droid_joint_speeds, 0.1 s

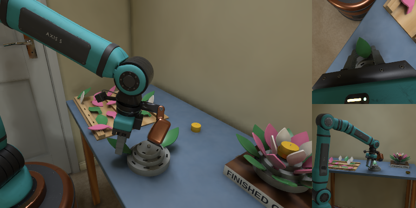R joints 47 -1 117 1 76 -6, 405 -371 55, -14 17 -98, 66 75 3, 42. Camera 204 -792 406, 56 71 -42, 79 -61 2

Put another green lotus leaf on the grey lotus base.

[0.00, 0.00, 0.00, 0.00, 0.00, 0.00, 0.63]
